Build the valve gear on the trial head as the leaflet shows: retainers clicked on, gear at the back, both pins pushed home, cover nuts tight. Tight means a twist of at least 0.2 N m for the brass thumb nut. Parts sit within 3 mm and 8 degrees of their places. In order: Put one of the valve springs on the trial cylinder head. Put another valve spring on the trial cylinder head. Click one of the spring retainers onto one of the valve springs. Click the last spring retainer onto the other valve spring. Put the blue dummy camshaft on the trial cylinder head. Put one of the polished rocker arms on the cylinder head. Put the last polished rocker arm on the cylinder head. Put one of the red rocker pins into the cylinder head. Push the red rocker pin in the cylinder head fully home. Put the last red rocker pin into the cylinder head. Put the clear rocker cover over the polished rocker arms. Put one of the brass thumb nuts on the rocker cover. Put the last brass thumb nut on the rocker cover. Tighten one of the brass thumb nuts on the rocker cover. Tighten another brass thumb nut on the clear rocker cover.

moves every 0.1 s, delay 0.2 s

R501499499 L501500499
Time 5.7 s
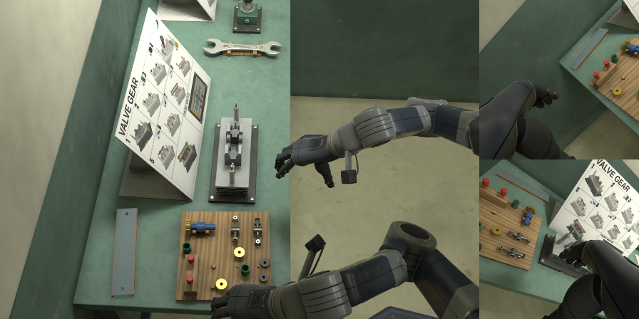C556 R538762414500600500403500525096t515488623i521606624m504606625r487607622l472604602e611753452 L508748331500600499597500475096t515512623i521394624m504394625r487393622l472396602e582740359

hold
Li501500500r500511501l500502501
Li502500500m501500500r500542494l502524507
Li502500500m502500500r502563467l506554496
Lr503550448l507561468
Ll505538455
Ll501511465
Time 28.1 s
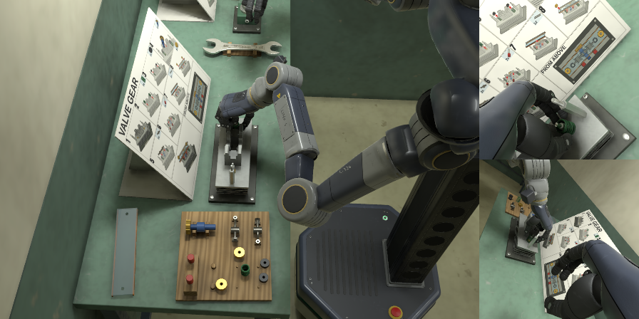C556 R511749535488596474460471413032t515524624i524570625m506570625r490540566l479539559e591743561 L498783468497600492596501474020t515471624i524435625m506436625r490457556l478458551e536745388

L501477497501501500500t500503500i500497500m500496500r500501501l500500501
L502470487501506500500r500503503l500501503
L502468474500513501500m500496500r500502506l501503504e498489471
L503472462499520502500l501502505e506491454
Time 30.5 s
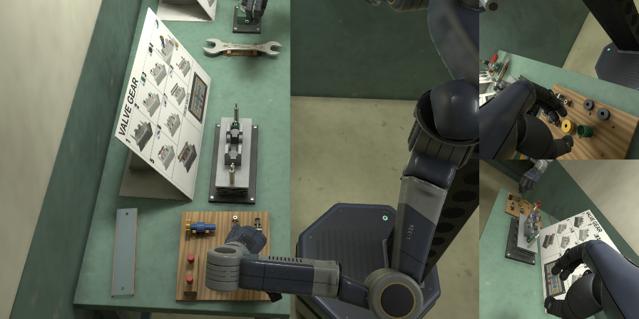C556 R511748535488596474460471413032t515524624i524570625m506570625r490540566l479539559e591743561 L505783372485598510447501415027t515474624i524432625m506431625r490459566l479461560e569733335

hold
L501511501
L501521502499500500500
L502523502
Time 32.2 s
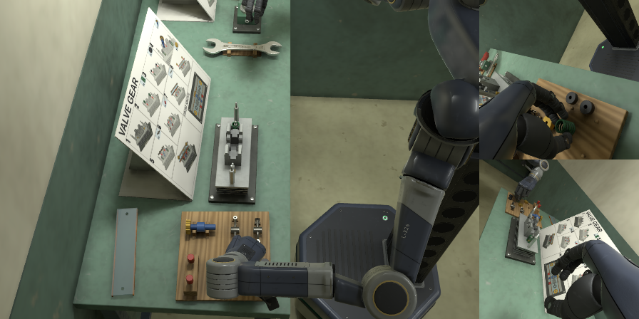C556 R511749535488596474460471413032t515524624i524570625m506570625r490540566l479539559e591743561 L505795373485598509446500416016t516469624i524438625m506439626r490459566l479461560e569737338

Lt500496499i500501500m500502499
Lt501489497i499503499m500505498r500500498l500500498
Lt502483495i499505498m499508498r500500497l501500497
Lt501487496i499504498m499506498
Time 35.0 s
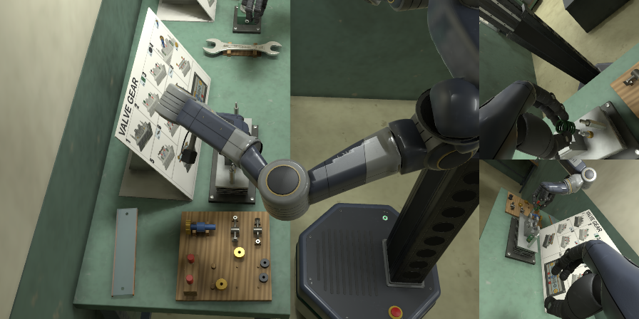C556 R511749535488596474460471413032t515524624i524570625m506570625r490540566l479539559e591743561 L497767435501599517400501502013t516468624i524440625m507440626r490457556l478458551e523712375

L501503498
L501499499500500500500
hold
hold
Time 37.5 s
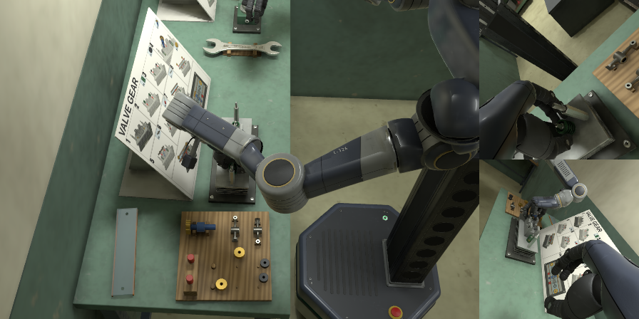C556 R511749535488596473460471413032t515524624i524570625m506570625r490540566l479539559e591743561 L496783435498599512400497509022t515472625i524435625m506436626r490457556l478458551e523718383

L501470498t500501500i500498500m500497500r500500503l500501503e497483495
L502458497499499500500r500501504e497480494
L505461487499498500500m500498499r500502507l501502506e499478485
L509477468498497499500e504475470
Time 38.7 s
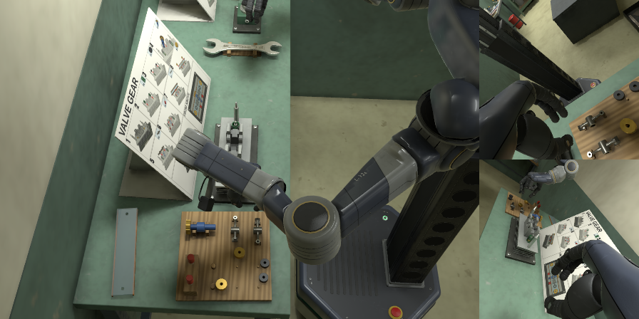C556 R511749535488596473460471413032t515524624i524570625m506570625r490540566l479539559e591743561 L507774397499600505400499498025t515473625i524434625m506433625r490459565l478461559e536706349

L513519455498497500500e521506479
L512519456497497500500e521505481
L511516463498497499500e515504487
L508512472498497499500e512503491
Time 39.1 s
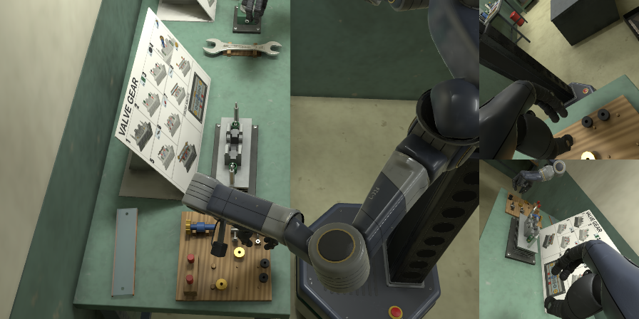C556 R511749535488596474460471413032t515524624i524570625m506570625r490540566l479539559e591743561 L513783377499600502400499494025t515473625i524434625m506433625r490459565l478461559e546709339

L505507483e507501495
hold
hold
hold
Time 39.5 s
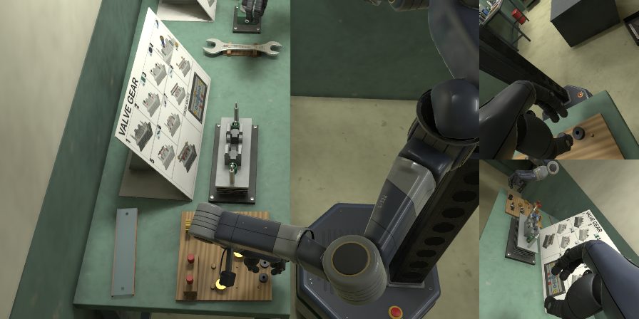C556 R511749535488596474460471413032t515524624i524570625m506570625r490540566l479539559e591743561 L516786369500600500400500491025t515473625i524434625m506433625r490459565l478461559e550709337

L501499500
L501501500
L501511500
L501520501
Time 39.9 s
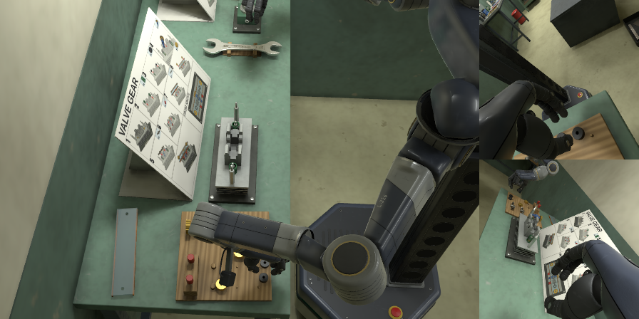C556 R511749535488596474460471413032t515524624i524570625m506570625r490540566l479539559e591743561 L516786369500600500400500491025t515473625i524434625m506433625r490459565l478461559e550709337

L501522501
L501520500
L501515500
L502510500
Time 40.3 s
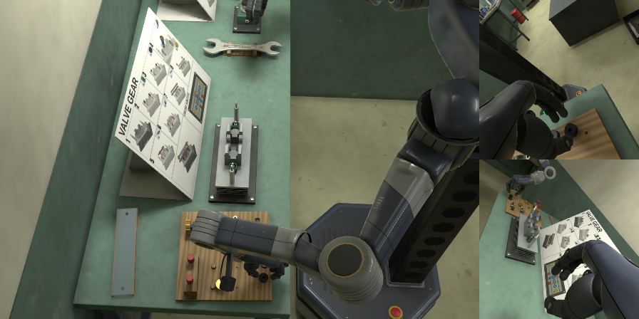C556 R511749535488596474460471413032t515524624i524570625m506570625r490540566l479539559e591743561 L515796370500600500400500491025t515473625i524434625m506433625r490459565l478461559e549715339

L501505500
hold
L501501500
hold
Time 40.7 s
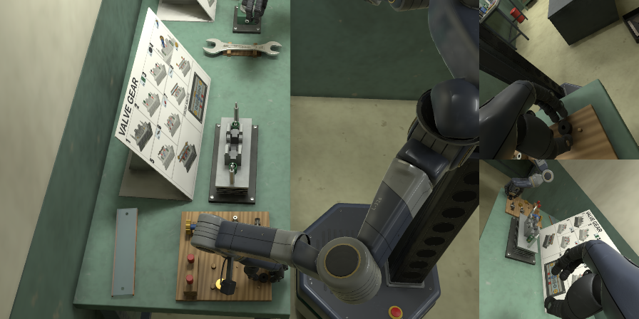C556 R511749535488596474460471413032t515524624i524570625m506570625r490540566l479539559e591743561 L516798370500600500400500491024t516472624i524434625m506433625r490459565l478461559e549717339

Lt499496500i500504500m500504500
Lt499495500i500505500
Li499505500m500505500
Lt500494500i499505500m500505500
Lt500493499i500505500m500505500
Lt500497499i500501500m499500500
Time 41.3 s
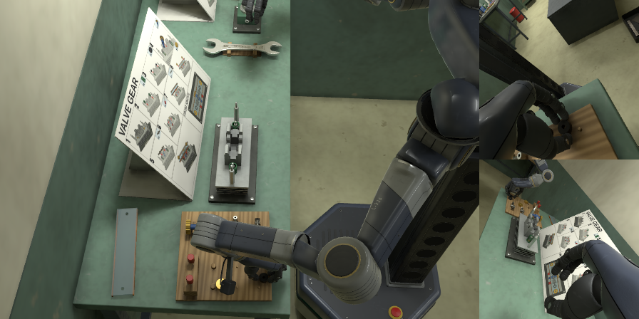C556 R511749535488596474460471413032t515524624i524570625m506570625r490540566l479539559e591743561 L515798370500600500400500491018t515471625i524438626m506438625r490459565l478461559e549716339

Lt500493498i500502499m500501499
Lt500490497i499503498m500502498r500500497l501500497
hold
Lm500503499r500500497
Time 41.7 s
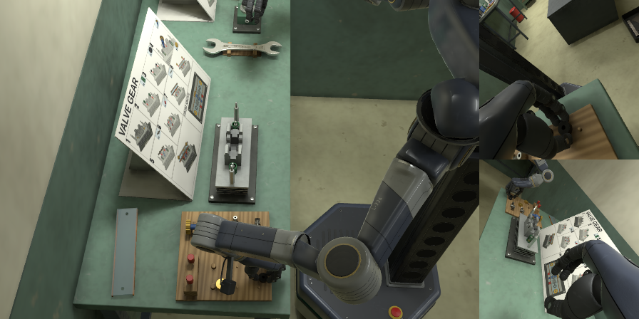C556 R511749535488596474460471413032t515524624i524570625m506570625r490540566l479539559e591743561 L515798370499600500400499491016t515471625i524440626m506439625r490459565l478461559e549716339

Lt501490498r500500497l500500498
Ll500500498
Lr500500497l500499498
L502500500
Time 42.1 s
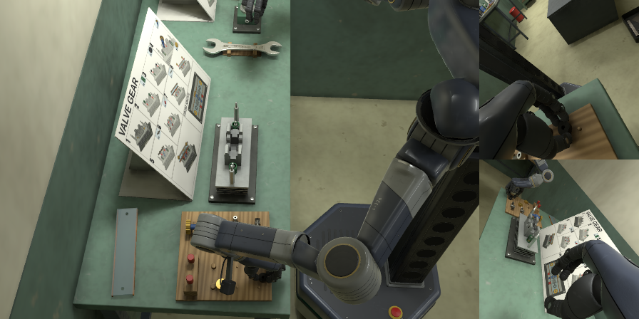C556 R511749535488596474460471413032t515524624i524570625m506570625r490540566l479539559e591743561 L515798370499600500400499491015t515470625i524440625m506439625r490459561l479461556e549716339

L502495500r500499498l500499498e498495500
L502487501e499491498
L499477508e497488499
L497470517500501500500t500492498i499504499r500499499e492487503
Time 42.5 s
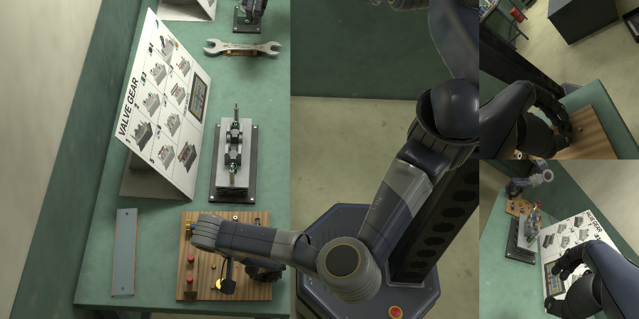C556 R511749535488596474460471413032t515524624i524570625m506570625r490540566l479539559e591743561 L516797370500600500400500491015t515469625i524440625m506439625r490459559l478459553e549714339

L493470531e486489510
L490474541500501500500e479492518
L489475546500502500500e475494524
L489475546e475492526
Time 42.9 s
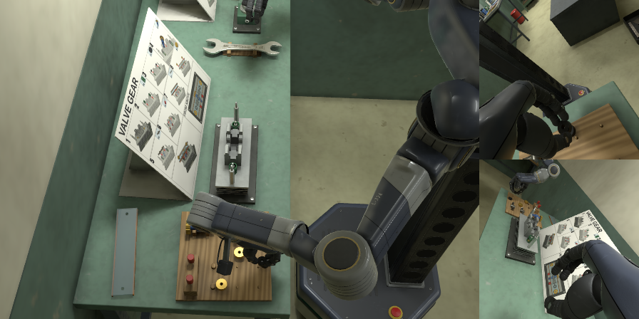C556 R511748535488596474460471413032t515524624i524570625m506570625r490540566l479539559e591743561 L513786377500600500400500492015t515469625i524440625m506439625r490458558l478459553e546710340

L489475545500502500500
L490475545e476492532
L490476545501502500500e477482534
L489478546e477481539
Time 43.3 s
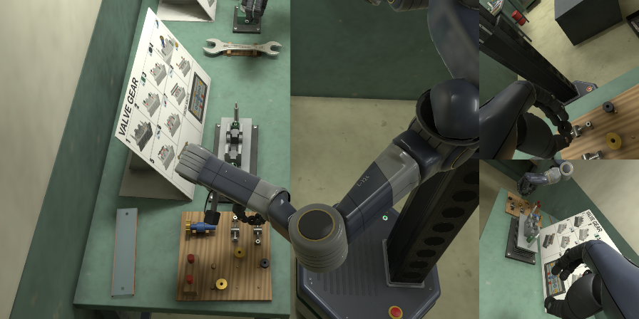C556 R511749535488596474460471413032t515524624i524570625m506570625r490540566l479539559e591743561 L507775398500600499400500495015t515469625i524440625m506439625r490458558l478459553e535707351

L488481547500501500500e481490541
L488488548500502500500e483498546
L490503545e486505547
L492517538501502501500e490511543
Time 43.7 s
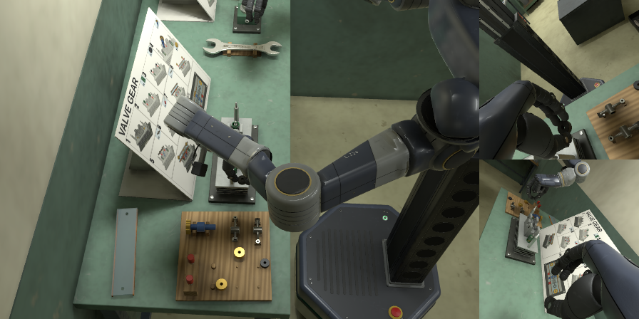C556 R511749535488596474460471413032t515524624i524570625m506570625r490540566l479539559e591743561 L501765419500600500400500497015t515469625i524440625m506439625r490458558l478459553e525700368

L495523522501502501500e496514528
L498521507e499512514
L500513500
hold
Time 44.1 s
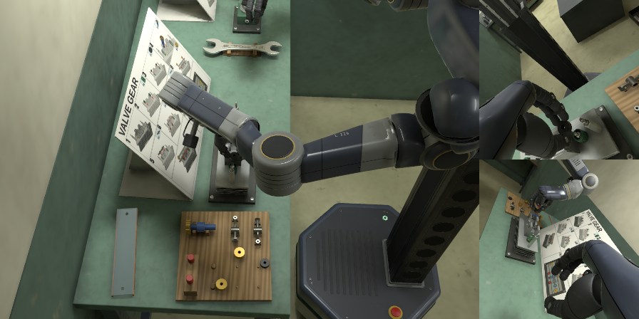C556 R511749535488596473460471413032t515524624i524570625m506570625r490540566l479539559e591743561 L497771436500600500400500500015t515469625i524440625m506439625r490458558l478459553e520705386

hold
hold
L500502498
L500505497501500501500
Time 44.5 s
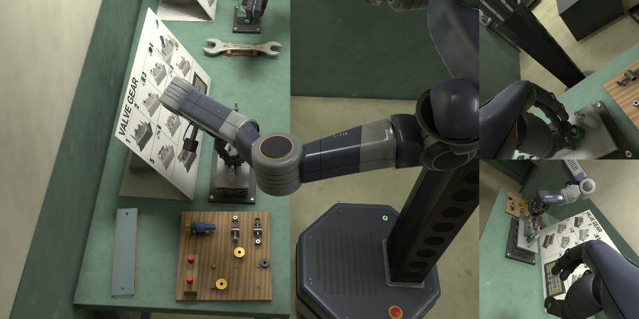C556 R511749535488596474460471413032t515524624i524570625m506570625r490540566l479539559e591743561 L497774436500600500400500500015t515469625i524440625m506439625r490458558l478459553e520706386

L500507497
L501506497
L501506498
L501505499
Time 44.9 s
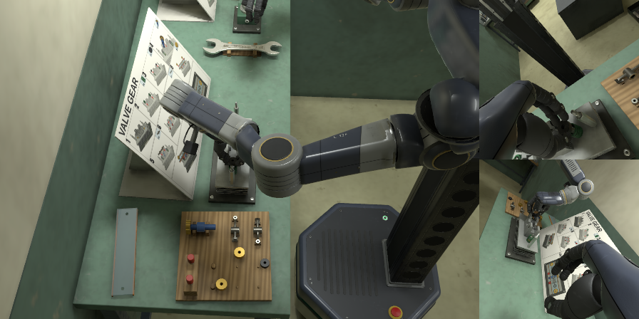C556 R511749535488596473460471413032t515524624i524570625m506570625r490540566l479539559e591743561 L496776435499600501400499500015t515469625i524440625m506439625r490458558l478459553e520707385

L501503500
hold
hold
hold
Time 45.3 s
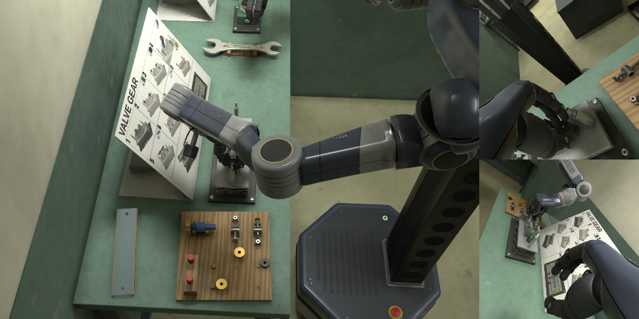C556 R511749535488596473460471413032t515524624i524570625m506570625r490540566l479539559e591743561 L496778435499600501400499500015t515469625i524440625m506439625r490458558l478459553e520708386

hold
L502499499
hold
Lt502492497m500504498
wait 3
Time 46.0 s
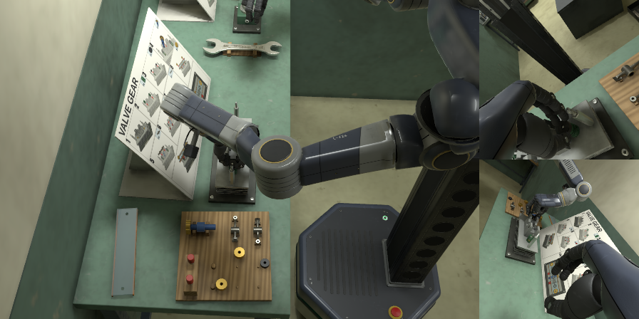C556 R511749535488596473460471413032t515524624i524570625m506570625r490540566l479539559e591743561 L496778435499600501400499500015t516469624i524440625m507439625r490458558l478459553e520708386

Lt500494499i500503499m500503499
Lt500498500i500501500m500501500
Lt500501500i500499500m500499500
Lt500502500i500497500m500498500
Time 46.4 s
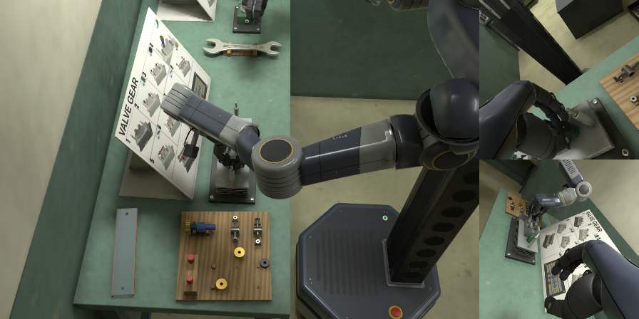C556 R511749535488596473460471413032t515524624i524570625m506570625r490540566l479539559e591743561 L496778435499600501400499500015t516469624i524440625m507439625r490458558l478459553e520708386

Lm500497500
Lm500498500
L501499498i500498500r500500502l500500502
L500494499500500499500m500499500r500500503l500501504
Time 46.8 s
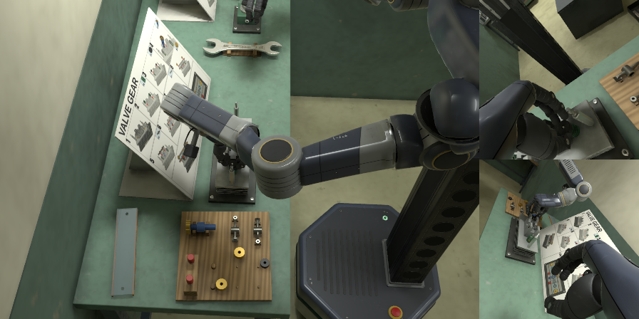C556 R511749535488596473460471413032t515524624i524570625m506570625r490540566l479539559e591743561 L496778435499600501400499500019t516471625i524437625m507437625r490458558l478459553e520708386

L499490500t499500500r500501504
L499492500i500499500r500500503l500500503
Lr500500502l500500502
Lr500500502
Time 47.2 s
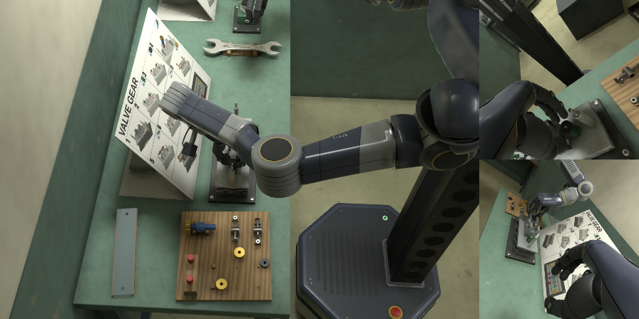C556 R511749535488596474460471413032t515524624i524570625m506570625r490540566l479539559e591743561 L496776435500600501400500500021t515471624i524435625m507435625r490458561l478460556e520707386

Lt500495500i500504500m500504500r500502504l501501502
Ll501501502
Lt500495500i500505500m500505500
Lt500495500i500505500m500505500
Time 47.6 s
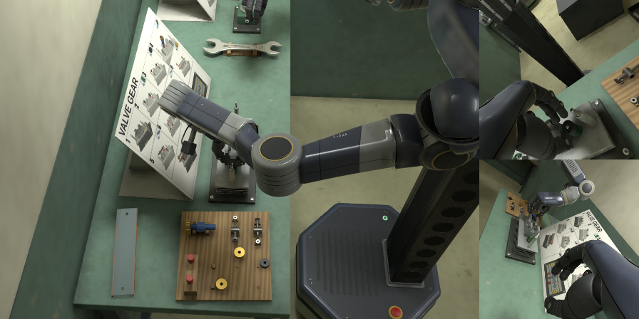C556 R511749535488596474460471413032t515524624i524570625m506570625r490540566l479539559e591743561 L496775435500600501400500500017t515469625i524437625m507437625r490460565l478461559e520707386

Lt500495500i500505500m500505500
Lt500495500i500505500m500505500
Lt500495500i500505500m500505500
Lt500495500i500505500m500505500
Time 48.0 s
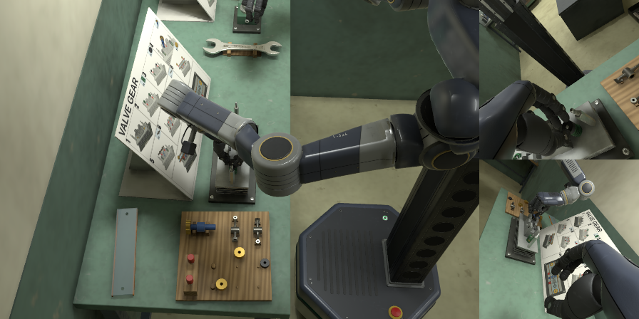C556 R511749535488596473460471413032t515524624i524570625m506570625r490540566l479539559e591743561 L496775435500600501400500500005t515463625i524443625m507443625r490460566l479461560e520707386

L501500499t500497499i499502499m499502499
L501504499t501488496i498506498m499506498r500499498l500500499
L502508499t502479491i497510496m499510495r500500497l501500497
L502508499499500500500t503478490i498511496m499510495r500500497
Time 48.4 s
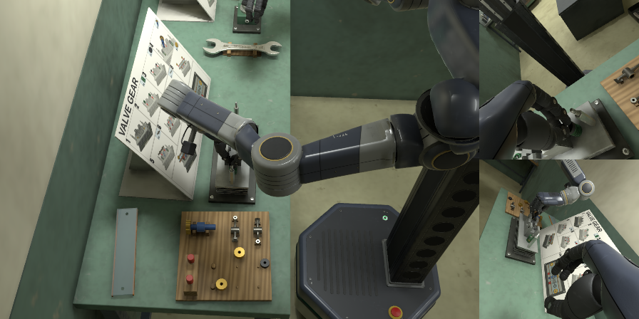C556 R511749535488596474460471413032t515524624i524570625m506570625r490540566l479539559e591743561 L495776435500600501400500500000t515458624i524448625m506448625r490460566l479461560e520708387

L501511499t503473487i497513495m499511494r500500497l501499497
L501511499i497512495r500500497l501500497
Lr500500497
L500505499m499510494r500500497l500500498e501499500
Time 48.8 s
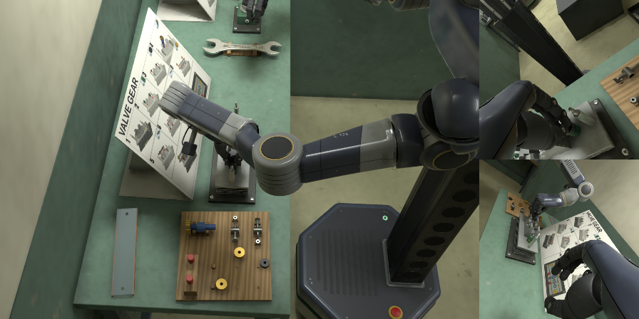C556 R512748535488596474460471413032t515524624i524570625m506570625r490540566l479539559e591743561 L496777435500600500400500500000t515456623i523450625m506451624r490460563l479461556e520708388

L500499499l500500498e500496500
L500498498t502485493i498505497m499503497r499500500l500499500
L501498498t500503499i501492501m500492500r499500503l500500503
Lt499516501i500488500m500484501r500500504
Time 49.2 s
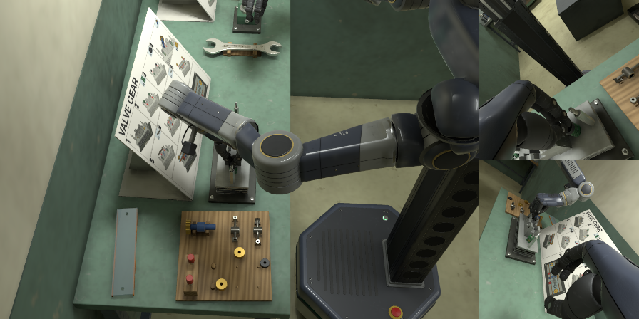C556 R511749535488596473460471413032t515524624i524570625m506570625r490540566l479539559e591743561 L495776435500600500400500500000t516455623i524450625m507451624r491460559l479461553e520707387

Lt499517502i501487501m500485502r500501503
Li500491500r500500502l500500502
Lr500500502
Ll500500502
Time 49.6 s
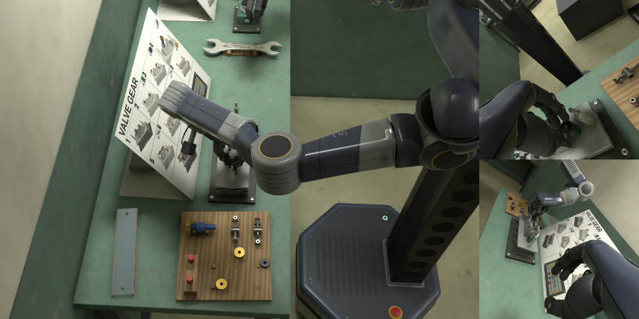C556 R511749535488596474460471413032t515524624i524570625m506570625r490540566l479539559e591743561 L496776435500600500400500500014t515467624i524438625m506437625r490460563l479461556e520707387

Lr500500502l500500502
hold
L502500499r500499501
L504503499
L505506499
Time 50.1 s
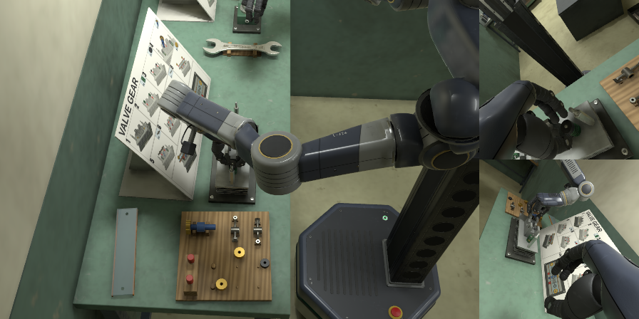C556 R511749535488596473460471413032t515524624i524570625m506570625r490540566l479539559e591743561 L496776435500600500400500500023t515472625i524434625m506434625r490460566l478461559e520707387

L504507499
L502507499
hold
hold
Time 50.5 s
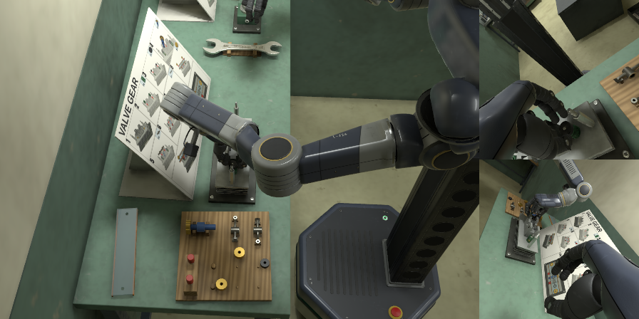C556 R511749535488596473460471413032t515524624i524570625m506570625r490540566l479539559e591743561 L497778435500600500400500500023t515472625i524434625m506434625r490460566l478461559e520708387

Lt500498499i500504500m500504500
Li500505500m500505500
Li500505500m500505500
Lt500499500i500503500
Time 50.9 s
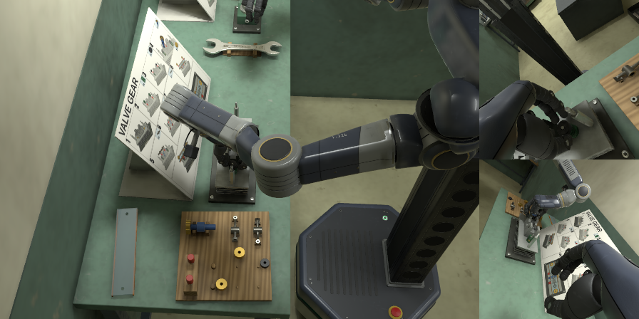C556 R511749535488596473460471413032t515524624i524570625m506570625r490540566l479539559e591743561 L497779435500600500400500500021t515472625i524436626m506436625r490460566l478461559e520709387

Lt501492499i499502499m500502499r500500499
Lt502484496i499506498m500505497r500500497l501500497
Lt501487496i499504498m500504497
L502497499t501485495i499506498m500504498r500500497
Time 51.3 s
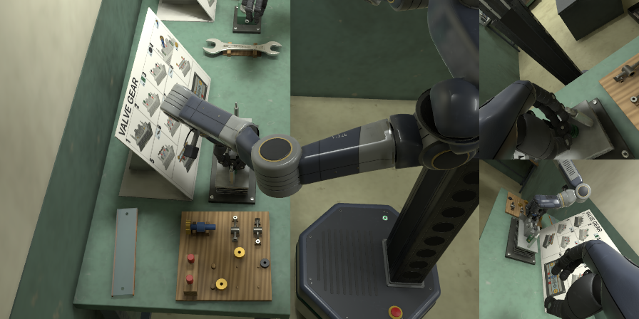C556 R511749535488596473460471413032t515524624i524570625m506570625r490540566l479539559e591743561 L497779435500600500400500500016t515471624i524440625m506440625r490460565l478461559e520709387

L503495499t501483495i499507497m500505498r500500497l501500498
Lt502481494i498509497m500506498l500500498
Lt502478492i498510496m500507497r500500497l500500498
Lt502476491i498511496m500508496r500500497l500500498
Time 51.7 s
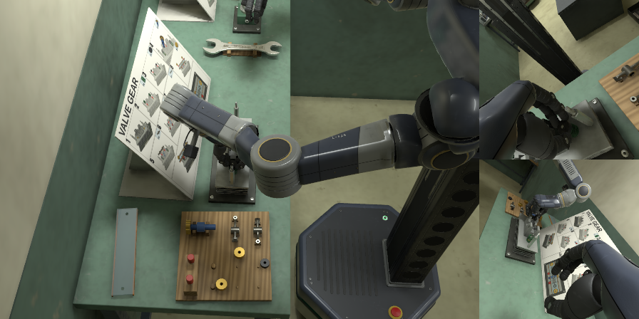C556 R511749535488596473460471413032t515524624i524570625m506570625r490540566l479539559e591743561 L496779435500600500400500500013t515469624i524440625m506441624r490460561l479461555e520709387

Lt502474490i498512496m500509496l500499498
Lt502480493i498509497m500507497
Lt500493498i499503499m500502499r500500501l500500501
Lt500501500i500499500m500499500
Lt500502500i500498500m500497500
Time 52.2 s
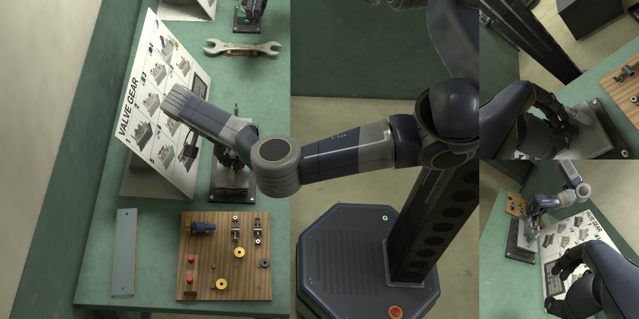C556 R511749535488596474460471413032t515524624i524570625m506570625r490540566l479539559e591743561 L496779435500600500400500500014t515470624i523440625m506442624r491460559l479460553e520709387

Lt500502500i500497500m500497500
hold
hold
Lt500499499
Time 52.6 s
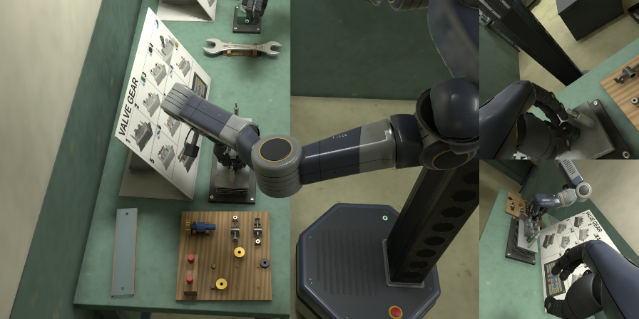C556 R511749535488596473460471413032t515524624i524570625m506570625r490540566l479539559e591743561 L497778435500600500400500500021t515473625i523437625m506438624r491460560l479460554e520708386

L501498499
L501487498
L501475498501499500500t500501500i500499500m500499500
L502469496500490500500t500501500i500498500m500496500r500500502l500500502e500484487
L503469492500481500500i500497500l500500503e504484474
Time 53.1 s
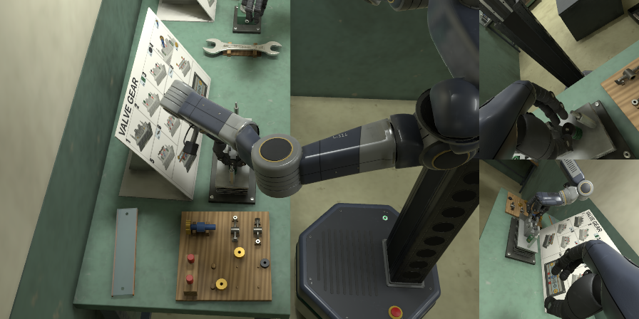C556 R511749535488596473460471413032t515524624i524570625m506570625r490540566l479539559e591743561 L497773435500600500400500500020t515473624i523437625m506438624r491460560l479460554e520706385

L507479480500475500500t500500501m500497501e509493459
L510491468500472500500m500498501r500500502e517498446
L512501461501469500500l500500502e524502441
L514507460501468499500r500500502
